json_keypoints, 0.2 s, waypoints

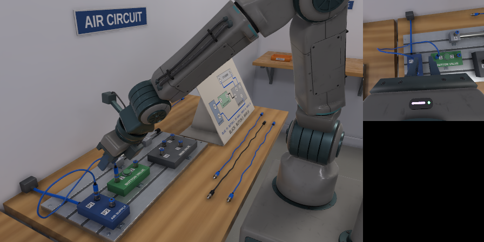R 493 286 142, 60 1 -80, -1 -100 -1, 26. Base. Camera 49 715 516, 44 -80 -41, -88 -48 0
{"arm": {"points": [420.6, 285.2, 238.2, 492.6, 309.2, 142.4, 492.4, 262.7, 141.8]}, "base": [0.0, 0.0, 0.000]}

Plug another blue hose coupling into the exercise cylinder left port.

{"arm": {"points": [446.6, 271.6, 271.8, 510.8, 287.7, 169.1, 504.4, 241.8, 168.3]}}
